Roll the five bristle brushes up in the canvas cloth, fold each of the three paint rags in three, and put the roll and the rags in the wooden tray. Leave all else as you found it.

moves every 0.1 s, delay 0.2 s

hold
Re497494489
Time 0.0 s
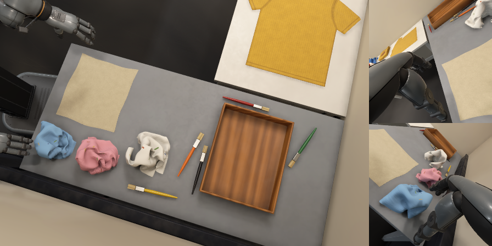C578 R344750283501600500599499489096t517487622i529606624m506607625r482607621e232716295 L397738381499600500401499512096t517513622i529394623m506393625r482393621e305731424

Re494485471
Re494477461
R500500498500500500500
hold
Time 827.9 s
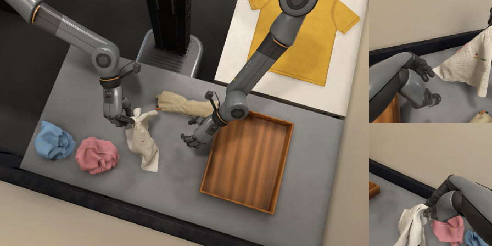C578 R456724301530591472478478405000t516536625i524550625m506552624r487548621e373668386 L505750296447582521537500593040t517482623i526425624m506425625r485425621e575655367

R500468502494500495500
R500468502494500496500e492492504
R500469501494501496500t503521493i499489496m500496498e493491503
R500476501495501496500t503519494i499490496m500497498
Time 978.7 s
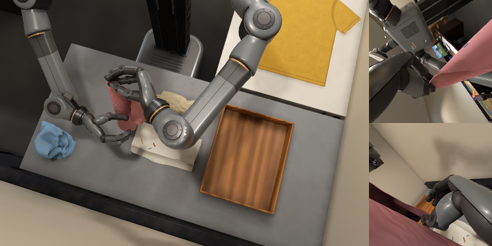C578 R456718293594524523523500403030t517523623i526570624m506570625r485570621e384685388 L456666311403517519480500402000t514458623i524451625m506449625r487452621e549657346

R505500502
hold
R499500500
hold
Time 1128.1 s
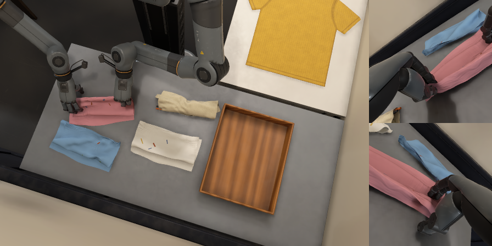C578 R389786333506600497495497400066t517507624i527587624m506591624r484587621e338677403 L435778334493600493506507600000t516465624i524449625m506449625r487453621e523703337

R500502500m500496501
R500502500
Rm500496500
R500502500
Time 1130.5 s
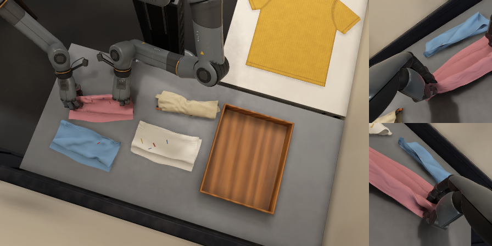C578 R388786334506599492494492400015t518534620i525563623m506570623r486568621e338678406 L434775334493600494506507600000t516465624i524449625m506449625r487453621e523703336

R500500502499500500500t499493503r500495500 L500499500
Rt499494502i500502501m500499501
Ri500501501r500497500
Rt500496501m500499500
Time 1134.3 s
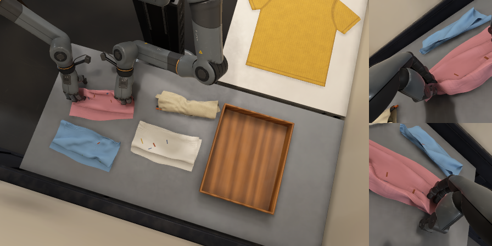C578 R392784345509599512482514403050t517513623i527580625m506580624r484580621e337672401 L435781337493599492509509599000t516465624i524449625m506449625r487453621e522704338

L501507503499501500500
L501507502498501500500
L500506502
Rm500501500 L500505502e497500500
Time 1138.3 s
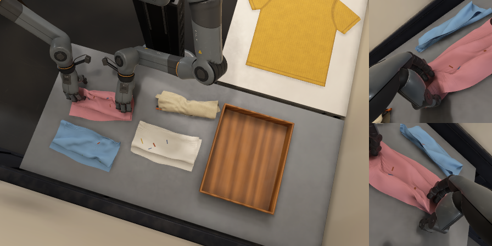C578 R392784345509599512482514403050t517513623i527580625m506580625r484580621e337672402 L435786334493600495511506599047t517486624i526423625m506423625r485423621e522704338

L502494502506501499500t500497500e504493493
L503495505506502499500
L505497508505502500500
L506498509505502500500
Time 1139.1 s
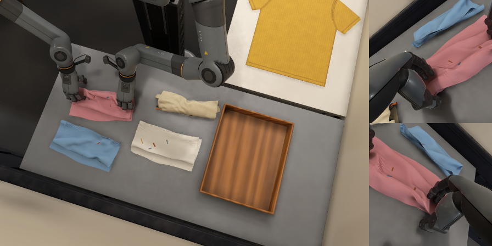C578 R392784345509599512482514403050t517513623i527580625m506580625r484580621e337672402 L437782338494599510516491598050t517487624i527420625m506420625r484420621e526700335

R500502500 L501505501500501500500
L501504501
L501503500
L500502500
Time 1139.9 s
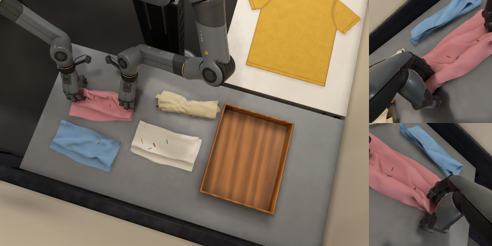C578 R392784345509599512482513403050t517513623i527580625m506580624r484580621e337673402 L439785339495599512518489598050t517487624i527420625m506420625r484420621e527701336

R503502511500504500500 L502501501500504500500
R503502511499504500500 L501500501500503500500
R503502510499503500500m500500501 L501500501500503500500
R503502509500503500500 L502501500501503500500
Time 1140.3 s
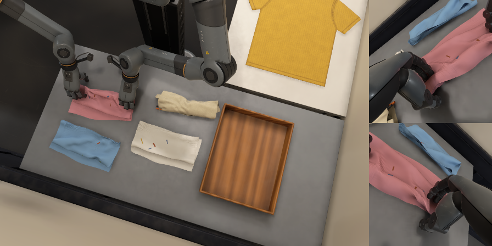C578 R393784349509599510478512403051t517513623i527580625m506581624r484580621e337674404 L439785339496599512523490597050t517487624i527420625m506420624r484420621e528700335

R502502508500503500500 L501501500501503500500
R502502507500503500500 L501501500500502500500
R501502505m500499501 L501500500500501500500
Rm500498500 Le499498497
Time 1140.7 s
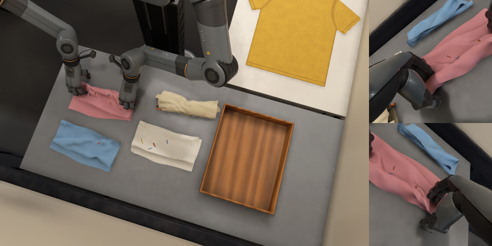C578 R394784352509599508473510404051t517513623i527580625m506581625r484580621e337675406 L440785340496599512527489596050t517487624i527420625m506420625r484420621e529699334

hold
hold
hold
R500502502 L500501501
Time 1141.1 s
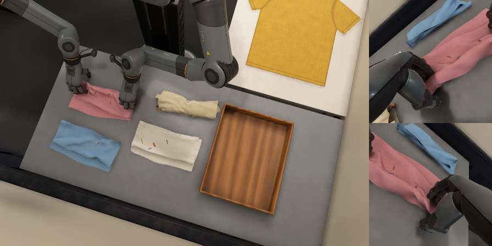C578 R394784353509599508472510405050t517513623i527580625m506580625r484580621e337676407 L440785340496599512528489595050t517487624i527420625m506420625r484420621e529698333

R500502503 L500501503
R501502504 L501501503
R501502504 L501501503
R500501503
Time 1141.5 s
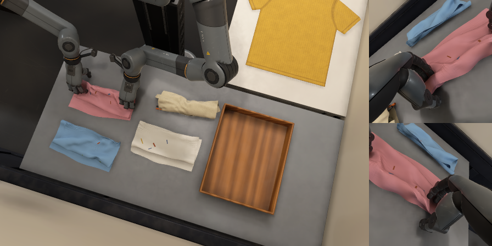C578 R394784353509599508472510405050t517513623i527580625m506580625r484580621e337676407 L440785340496599512528490595050t517487624i527420625m506420625r484420621e529698334

hold
L500501501
R500502501
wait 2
B498500500
B497500500
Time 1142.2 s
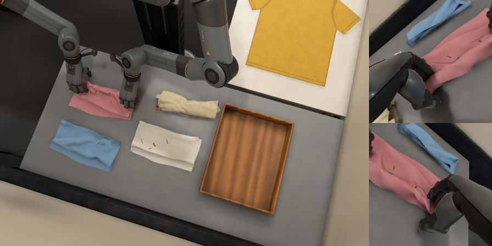C578 R394784354509599508472510405050t517513623i527580625m506580624r484580621e337676408 L440785341496599512528490595051t517487624i527420625m506420625r484420621e529699334

B495500500
B494500500
B493500500
B492500500
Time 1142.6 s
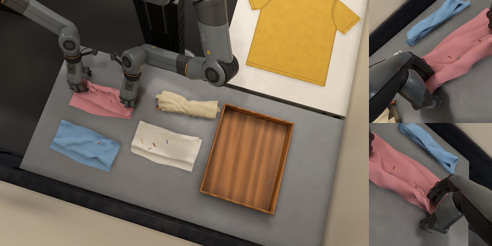C578 R395784355509599508472510405050t517513623i527580625m506580624r484580621e338676409 L441785342496599512528490595051t517487624i527420625m506420624r484420621e529699335

B492500500
B491500500
Lm500501500 B490500500
B490500500
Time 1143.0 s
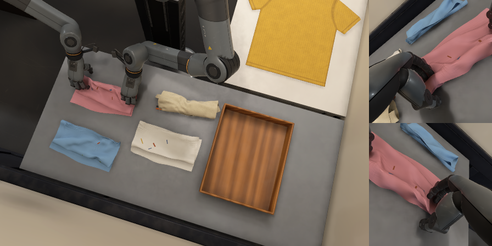C578 R396784358509599508472510405050t517513623i527580625m506580624r484580621e339676412 L442785345496599512528490595051t517487624i527420625m506420625r484420621e530699338

B490500500
B489500500
B490500500
B490500500
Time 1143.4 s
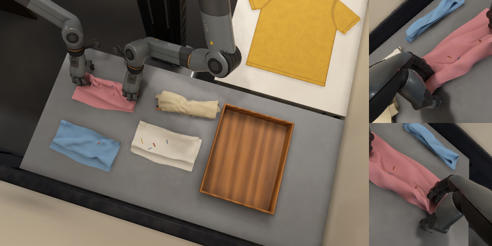C578 R397784363509599508472510405050t517513623i527580625m506580624r484580621e340676416 L443785349496599512528490595050t517487624i527420625m506420624r484420621e532699343

Rm500500501 B491500500
B491500500
B493500500
Lm500500501 B494500500
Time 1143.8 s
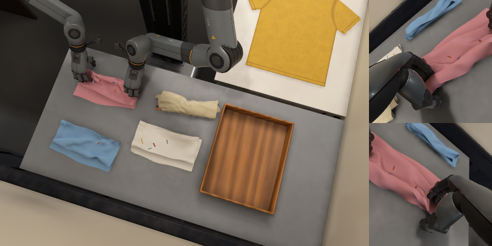C578 R398784367509599508472510405050t517513623i527580625m506580625r484580621e341676420 L444785354496599512528490595050t517487624i527420625m506420624r484420621e533699347

B494500500
Rm500499500 B495500500
B497500500
Lm500501500
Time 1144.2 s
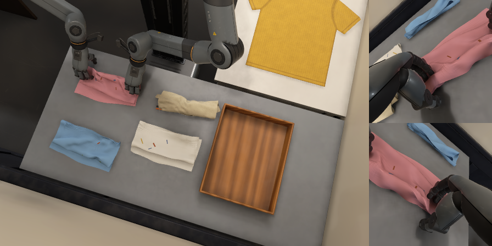C578 R399784370509599508472510405050t517513623i527580625m506581625r484580621e342676423 L445785356496599512528490595051t517487624i527420625m506420625r484420621e534699350

B499500500
hold
B498500500
B496500500
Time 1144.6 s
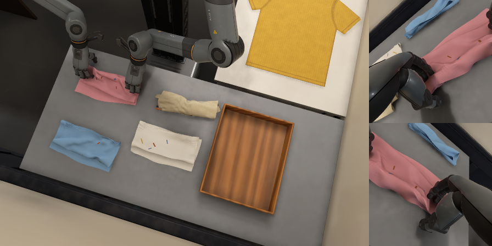C578 R400784371509599508472510405050t517513623i527580625m506580625r484580621e342676424 L446785357496599512528490595050t517487624i527420625m506420625r484420621e534699351

B494500500
B494500500
B493500500
B492500500
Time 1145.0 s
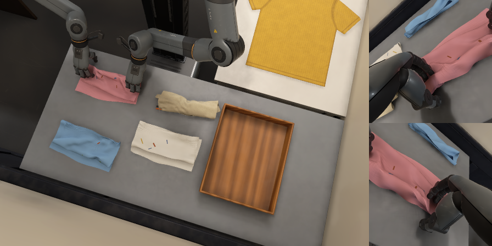C578 R400784372509599508472510405050t517513623i527580625m506580625r484580621e343676426 L446785359496599512528490595050t517487624i527420625m506420625r484420621e535699352

B491500500
B490500500
B490500500
B490500500
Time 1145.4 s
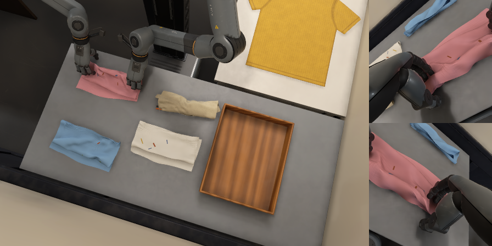C578 R401784375509599508472510405050t517513623i527580625m506580625r484580621e344676429 L447785362496599512528490595050t517487624i527420625m506420625r484420621e536699355

B490500500
B490500500
B490500500
B490500500
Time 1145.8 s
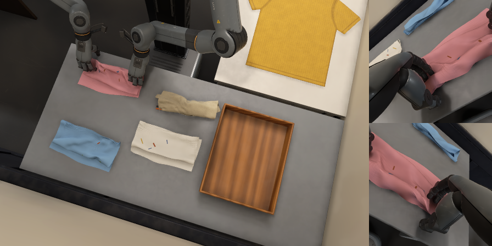C578 R402784380509599508472510405050t517513623i527580625m506580625r484580621e345676433 L448785366496599512528490595050t517487624i527420625m506420625r484420621e537699360

B491500500
B492500500
B493500500
B495500501
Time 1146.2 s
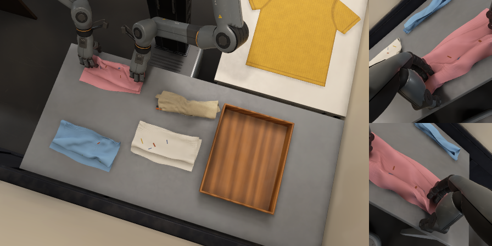C578 R404784384509599508472510405050t517513623i527580625m506580625r484580621e346676437 L450785371496599512528490595050t517487624i527420625m506420625r484420621e538699364

B496500501
B497500500
B498500500
hold
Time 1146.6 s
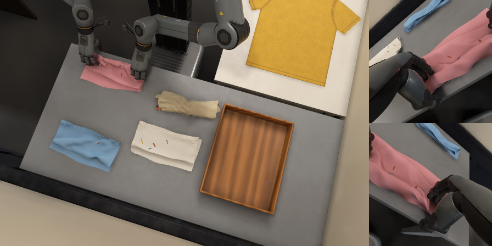C578 R404784386509599508472510405050t517513623i527580625m506580625r484580621e347676439 L450785373496599512528490595050t517487624i527420625m506420625r484420621e539699366

B498500500
B495500500
B493500500
Rm500500501 B492500500
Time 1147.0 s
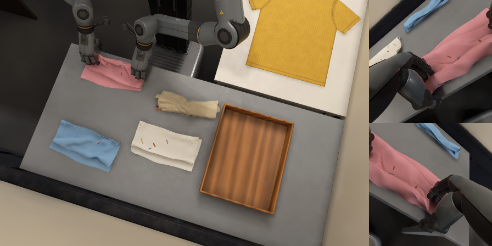C578 R405784387509599508472510405050t517513623i527580625m506580625r484580621e347676440 L451785373496599512528490595050t517487624i527420625m506420625r484420621e539699367

B491500500
B492500500
B494500500
Lm500499500 B496500500
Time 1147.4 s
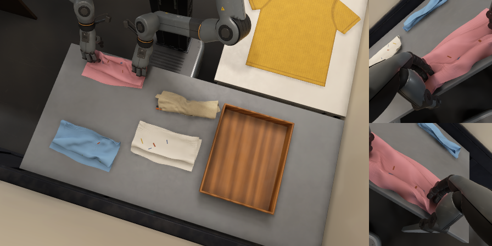C578 R406784390509599508472510405050t517513623i527580625m506580625r484580621e348676444 L452785377496599512528490595050t517487624i527420625m506420625r484420621e540699370

Rm500499500
hold
hold
R500500500500500500500 L500500500m500501500
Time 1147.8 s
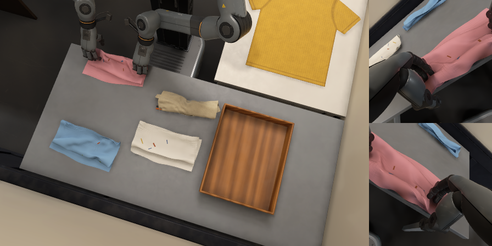C578 R406784392509599508472510405050t517513623i527580625m506580625r484580621e349676445 L452785379496599512528490595051t517487624i527420625m506419624r484420621e541699372

R500500501499500500500 L500500501499500500500
R501502503496500501500 L501501502495500501500
R501503505492500503500 L501503504492500503500m500500501
R502504507488500504500 L502504506488500504500
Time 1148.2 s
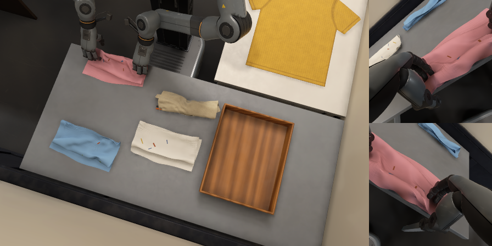C578 R406784392508599507472509404050t517513623i527580625m506580625r484580621e349676446 L452785379496599511528490596050t517487624i527420625m506420624r484420621e541699372

R502505508486500504500 L503505508486500504500
R502505508486500504500 L503505508486501504500m500501500
R502505507487500504500m500500499 L502505506487501504500e494509509
R502505506488500503500 L502505505488500504500e493508508
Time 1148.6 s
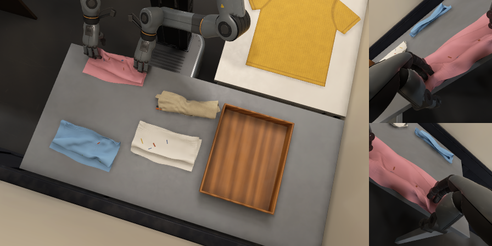C578 R407785394503600491472492404050t517513623i527580625m506580625r484580621e351681450 L453786380492599494528508596051t517487624i527420625m506419625r484420621e540703376

R502505505488500503500 L501505505489500504500e493509509
R502505504489499503500 L501505504489500504500
R502505505489499503500 L501504504489500503500m500502500
R501504505489500503500e509513500 L501504505489500503500
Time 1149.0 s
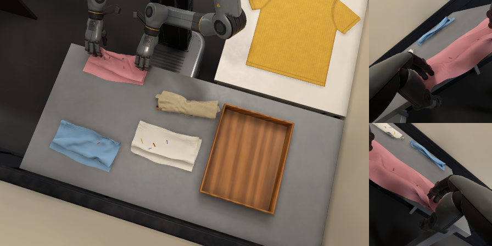C578 R407787395498596472473472408050t517513623i527580625m506580624r484580621e354687454 L453788382486596476527527592051t517487624i527420625m506419625r484420621e538707380

R501504504489500503500 L501504504489500503500m500502499
R501504502490500504500m500499501 L501504503490500503500
R501504503491500503500 L501504502491500503500
R501504503490500503500 L501504502490500503500
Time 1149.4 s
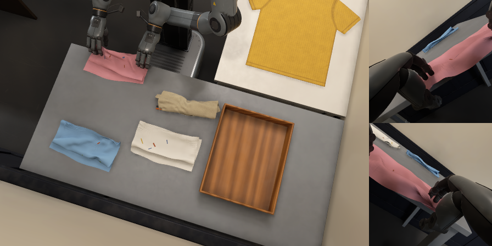C578 R408789397494589456475456414051t517513623i527580625m506581624r484580621e358693454 L454789384481590460526544586050t517487624i527420625m506420625r484420621e535711385

R501504502491500503500 L501504502490500503500
R501503502493500502500 L501503502492500503500
R500503501494500502500 L501503502495500502500
Rm500498500 Lm500500501
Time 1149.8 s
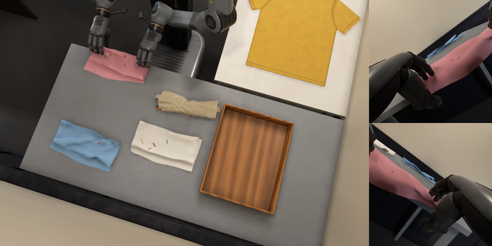C578 R408790398490582443477442422051t517513623i527580625m506581625r484580621e362699456 L454791384477582447523557578050t517487624i527420625m506421624r484420621e532714390

Lm500499501
R500500500m500498499
hold
hold
hold
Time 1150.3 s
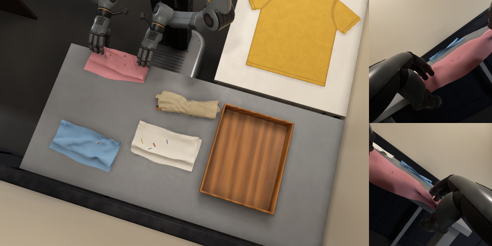C578 R408790398488578439478438425050t517513623i527580625m506580625r484580621e364701456 L454791385476579443522561576051t517487623i527420625m506420625r484420621e531715392

R500500501
R501500502
R501500503 Lm500501499
R502500503m500499500
R501499503 L499499500499500500500
R501498502499500500500 L499498499498500500500
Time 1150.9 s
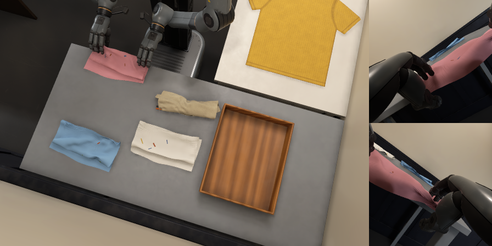C578 R408790398488578439478438425050t517513623i527580625m506580624r484580621e364701456 L454791384476579443522561576050t517487623i527420625m506420625r484420621e531715392

R500497500498500501500 L500497499498500501500e503501503
R499496498497500501500 L500496499498500501500m500500501e505502504
R498497495m500501501 L499498497498500501500e502501502
R498499492498500500500 L498499494e499500500
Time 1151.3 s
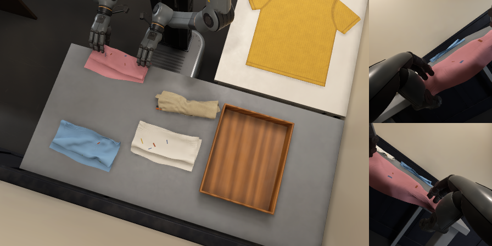C578 R408790399488577438479437426050t517513623i527580625m506579624r484580621e364701457 L454790384476577441522563574050t517487623i527420625m506420624r484420621e531715392

R497500490m500501500 L497500492499500500500
R497501490499500501500 L498501491498500500500
R497501490499500501500 L498501492
R497500490499500500500 L498501493
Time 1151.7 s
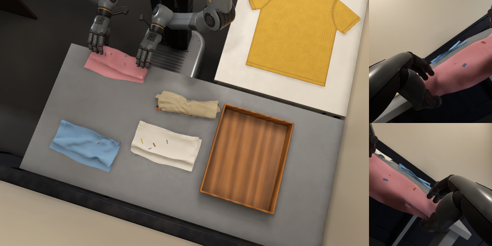C578 R408789396488575435479434428050t517513623i527580625m506580625r484580621e364701456 L453790382475576440521565573050t517487623i527420625m506420625r484420621e531715393

R498500492499500500500 L498500493499500500500
R498501494499500500500 L498500494
hold
hold
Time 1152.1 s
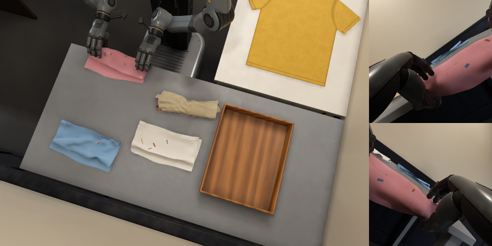C578 R406789392487574434479433429050t517513623i527580625m506580624r484580621e365701454 L452790378475575438521566572050t517487623i527420625m506420625r484420621e530715392

hold
hold
R501500502 L501500502t500499500
R501500504 L501500504t500498500
R502500507501500500500 L502500507
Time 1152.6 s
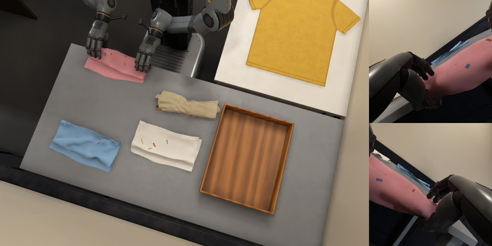C578 R406789391487574434479433429050t517513623i527580625m506580624r484580621e365701454 L452790378475575438521567572051t517487623i527420625m506420625r484420621e530715392

R503500508 L502500508501501500500t500499500
R502500507501500500500 L502500507
R502501505 L502501505501500500500t500501500
R501503503501500499500e500500497 L501503503
